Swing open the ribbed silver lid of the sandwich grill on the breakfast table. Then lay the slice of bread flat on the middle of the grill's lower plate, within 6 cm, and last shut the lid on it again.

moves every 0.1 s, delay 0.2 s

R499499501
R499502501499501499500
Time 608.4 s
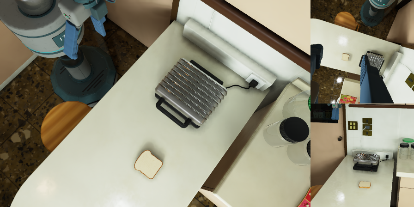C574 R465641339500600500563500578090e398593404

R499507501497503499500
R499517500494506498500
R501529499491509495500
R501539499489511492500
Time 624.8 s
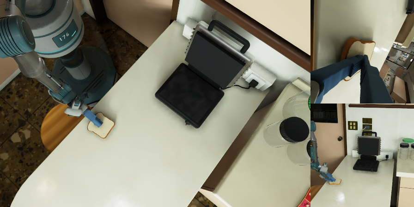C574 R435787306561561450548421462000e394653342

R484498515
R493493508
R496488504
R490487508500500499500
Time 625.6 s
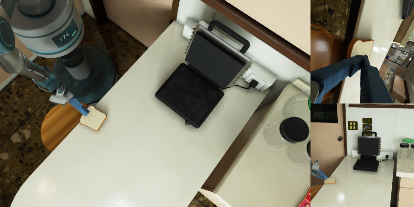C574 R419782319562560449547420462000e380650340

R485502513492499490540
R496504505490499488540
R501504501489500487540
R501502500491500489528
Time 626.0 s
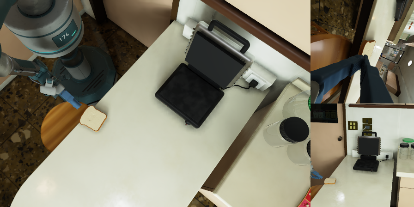C574 R411784325569546444536411471016e366664336

R500500501494500492500
hold
hold
hold
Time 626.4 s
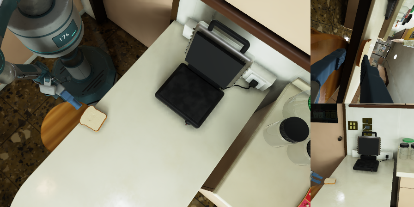C574 R412785325574532441525405480044e362675334

hold
hold
R500499500
R501500499
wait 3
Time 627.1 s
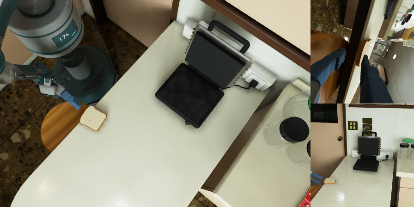C574 R412785324574532441525405480044e363675334

R500497501501500502460
R502495500504500505460
R504492498507500509460
R507490495510500513472
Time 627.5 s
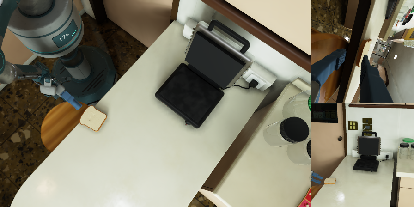C574 R412784324573536442528407477028e364671334

R515492490511500514500
R523495484511500514500
R531499479509500512500
R534502477507501510500
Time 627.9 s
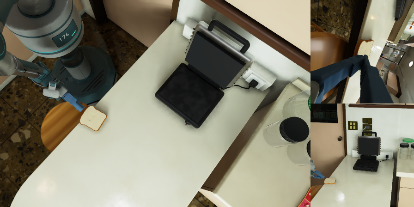C574 R419782319564558449545418464000e379651340

R529507481506501507500
R521510487504500505500
R510511493502500503500
R502510499
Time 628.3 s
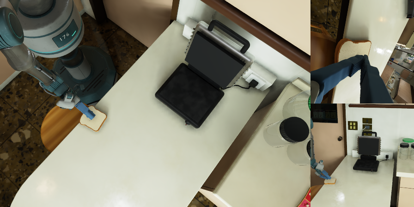C574 R431785311557569454553427457000e393646345

R497506504
R494501506
R492499508
R490499509
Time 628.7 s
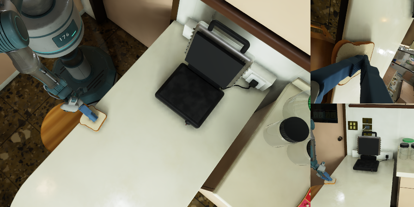C574 R431788311556569455554428456000e393649344

R491499508
R493498507
R496493505
R497488504
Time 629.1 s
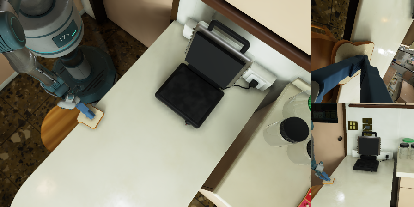C574 R427788314556569455554428456000e391649343

R491486508498500498500
R483488515496500496500
R473492523495500493500
R468496527493500491500
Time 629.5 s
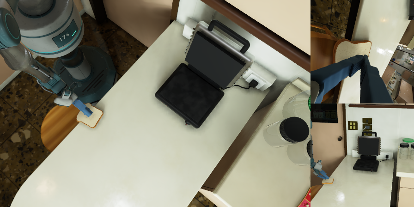C574 R423783317558567453552426458000e386646343

R474500522491500489500
R485502514490500487540
R495503506489499486540
R500503502489500486540
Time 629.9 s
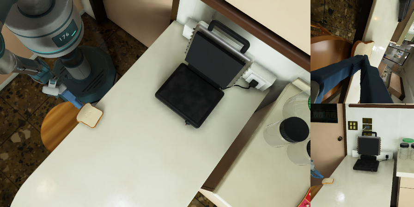C574 R413783326566551446540414468000e370659337

R501502501491500489540
R500501501494500493500
hold
R500499501499500499500
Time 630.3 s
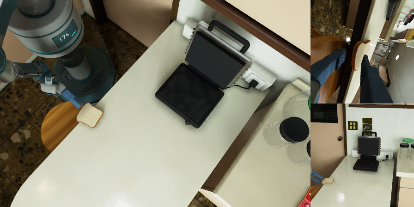C574 R413784326573533440526406479044e364674334

hold
R500499501
R500499500
R504500498499500499500
R509500494498500497500
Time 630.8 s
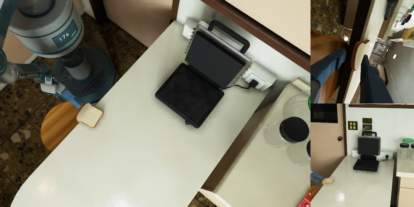C574 R413785326573532440525405480044e364675334

R516502488496500496500
R520503485496500495500
R517504488
R510504492499500499500
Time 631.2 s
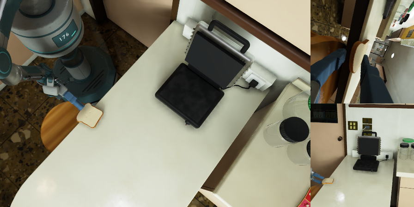C574 R418786322575526439521404484044e371680334

R504502498
hold
R500499501
R500499501500500500465
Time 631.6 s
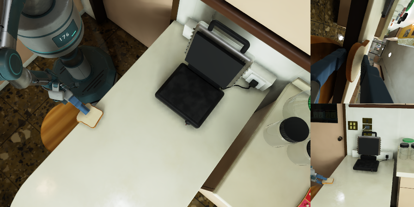C574 R422787318576524439519403485044e374681334

hold
hold
hold
hold
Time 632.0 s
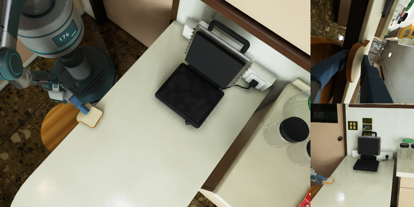C574 R422787318576524439519403485009e374681334

hold
R500497501
R500492500
R501485500499500500500
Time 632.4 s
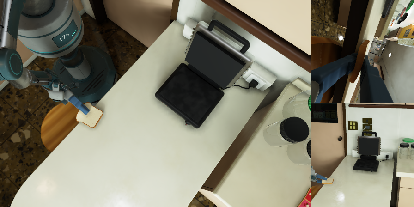C574 R422787318576524439519403485008e374681334

R504473499499500499500
R507462498498500498500
R514455499
R522454501498500498500
